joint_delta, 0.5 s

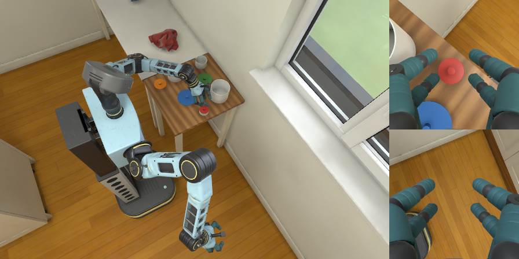R joints 143 23 102 126 95 56 135, 224 -585 959, 49 -18 -85, -34 -94 1, 45, tips 19 -31 131, 19 30 131, -19 31 131, -19 -31 131. L joints 46 37 -51 107 -121 72 -84, 522 58 927, 34 -46 -82, -74 -66 6, 37, tips 19 25 131, 19 -28 132, -19 -28 132, -19 28 132. Torso joints 699. Base. Camera 78 -566 2125, 23 37 -90, 89 -46 4

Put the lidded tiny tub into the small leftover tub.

R500499499500499501501501i500500500m500500500r500500500 L481471467468414481516493t500497500i500504500m500504500r500495500 B500500500
